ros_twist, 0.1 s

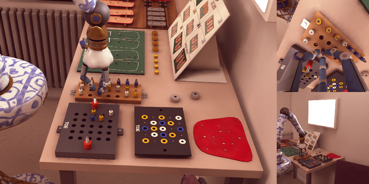R 402 48 52, 0 0 -100, 99 14 0, 16, tips 0 -16 146, 14 8 147, -14 8 146. Base. Camera 513 -882 702, 1 81 -58, 100 1 4

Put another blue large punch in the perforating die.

twist: {linear: {x: -0.003, y: 0.001, z: -0.032}, angular: {x: 0.00, y: 0.00, z: 0.00}}
gripper: {position: 0.016}
thumb: {thumb_x: 0.000, thumb_y: 0.000, thumb_z: 0.000}
index: {index_x: 0.000, index_y: 0.000, index_z: 0.000}
middle: {middle_x: 0.000, middle_y: 0.000, middle_z: 0.000}
cmd_vel: {linear: {x: 0.000, y: 0.000}, angular: {z: 0.00}}
